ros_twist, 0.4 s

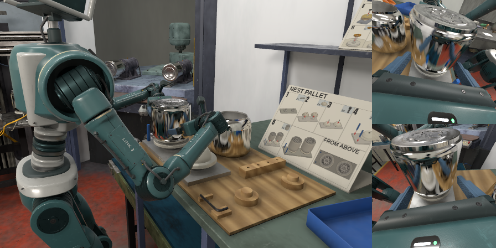R 443 -46 134, -8 94 -33, 98 13 13, 110. L 443 115 138, -12 -94 -33, -99 12 0, 110. Base. Camera -56 -995 497, 45 84 -31, 88 -47 0

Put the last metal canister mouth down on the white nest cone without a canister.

right_twist: {linear: {x: 0.043, y: -0.079, z: 0.123}, angular: {x: -0.15, y: 0.07, z: -0.15}}
right_gripper: {position: 0.110}
left_twist: {linear: {x: 0.052, y: 0.025, z: 0.181}, angular: {x: 0.15, y: 0.00, z: 0.10}}
left_gripper: {position: 0.110}
cmd_vel: {linear: {x: 0.000, y: 0.000}, angular: {z: 0.000}}
